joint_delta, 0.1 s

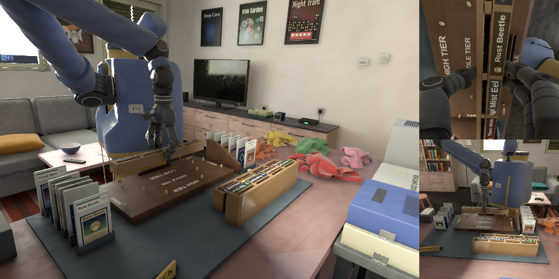R joints 131 22 -109 135 -62 24 -1, 492 -9 131, 1 0 -100, -91 -41 -1, 37, tips 0 -29 176, 15 30 178, -15 30 178. Torso joints 468. Base. Camera 1341 -219 436, -87 40 -28, 41 91 4

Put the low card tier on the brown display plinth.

R472491486511511461512485t500534484i500472490m500472490 T501 B500500500
